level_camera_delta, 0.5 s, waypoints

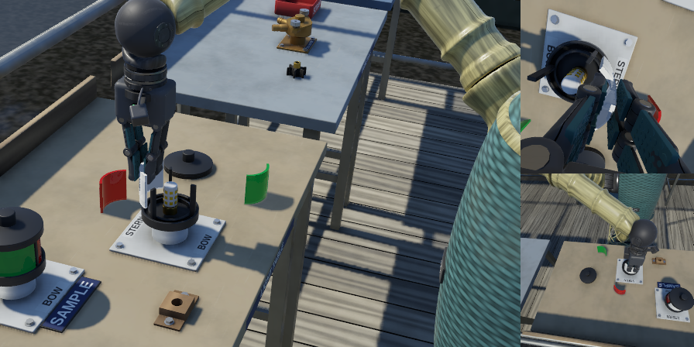R -139 595 1025, 0 100 0, -96 0 28, 12. Camera 722, 4 50 86, 100 -8 0

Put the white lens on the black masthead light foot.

R508519498500501500496
